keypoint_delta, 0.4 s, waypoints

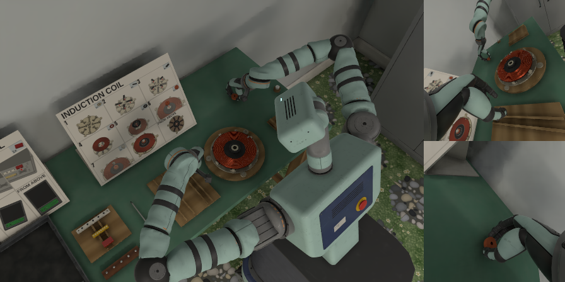R 91 1180 958, 0 100 0, -70 0 71, 22, tips 13 23 104, 20 57 105, 5 58 105. L -44 1083 590, 1 100 0, -26 0 -97, 15, tips 13 -20 105, 12 -59 105, 6 -37 62. Base. Camera 1960, 0 84 53, 100 0 0

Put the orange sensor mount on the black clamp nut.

R500494500486500513513500486t501511497i499494499m500492497 L500500500t500500500i500500500m500500499 B500500500
